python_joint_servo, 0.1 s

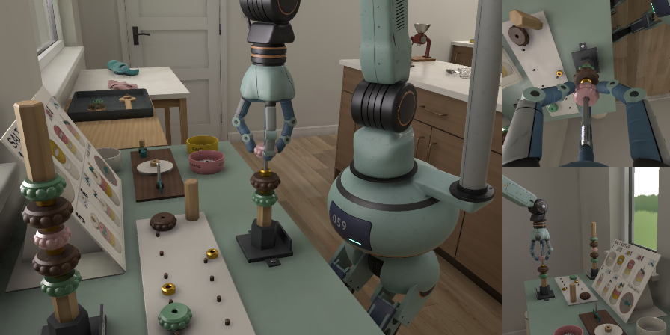R joints -13 -3 113 -2 61 -109, 356 79 210, 0 0 -100, -55 84 0, 37, tips 0 -27 146, 23 13 146, -23 13 146. Torso joints 234. Camera 765 679 460, -49 -79 -37, -85 53 1
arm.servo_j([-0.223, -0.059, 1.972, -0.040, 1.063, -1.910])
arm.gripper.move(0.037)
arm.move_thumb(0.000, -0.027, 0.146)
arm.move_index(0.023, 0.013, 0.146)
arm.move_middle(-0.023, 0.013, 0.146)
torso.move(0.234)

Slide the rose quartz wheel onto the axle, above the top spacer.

arm.servo_j([-0.221, -0.044, 2.000, -0.041, 1.018, -1.910])
arm.gripper.move(0.022)
arm.move_thumb(0.000, -0.017, 0.142)
arm.move_index(0.010, 0.005, 0.140)
arm.move_middle(-0.009, 0.006, 0.140)
